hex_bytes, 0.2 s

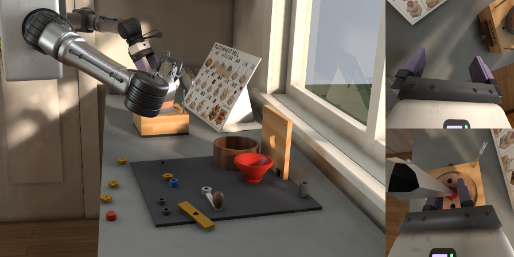R -107 421 1784, -21 63 74, 96 0 27, 34. L -168 383 2044, 47 87 -18, -36 0 -93, 94. Base. Camera 563, 1 30 95, 100 -2 0

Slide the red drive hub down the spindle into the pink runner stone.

80080080080080080091F800800800800800800000800800800
